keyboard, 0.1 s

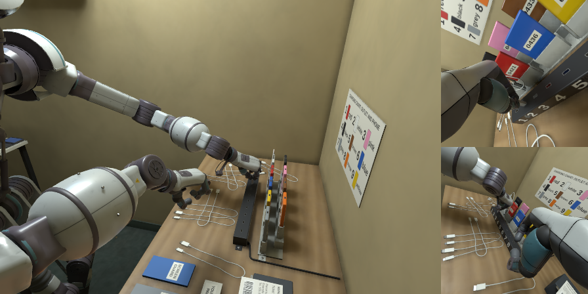R -73 522 671, 15 96 22, 78 -25 57, 9, tips 24 37 134, 26 79 136, 9 55 93. L 158 635 998, 22 86 46, -98 18 12, 0, tips 20 -51 154, 25 -69 156, 8 -55 87. Base. Camera 718, 1 44 90, 100 -2 0

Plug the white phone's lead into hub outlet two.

L> f3 w1 q1
